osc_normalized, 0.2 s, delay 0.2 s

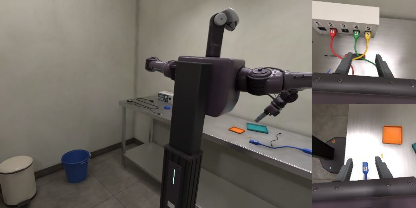R 403 -178 165, -6 57 -82, 99 10 0, 51. L 537 328 207, 65 0 -76, 0 -100 0, 52. Base. Camera -801 -459 506, 69 67 -26, 71 -71 6

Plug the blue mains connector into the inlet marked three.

[0.000, 0.000, 0.000, 0.000, 0.000, 0.000, 0.08, 0.000, 0.000, 0.000, 0.000, 0.000, 0.000, 0.05, 0.001, -0.128, 0.003]
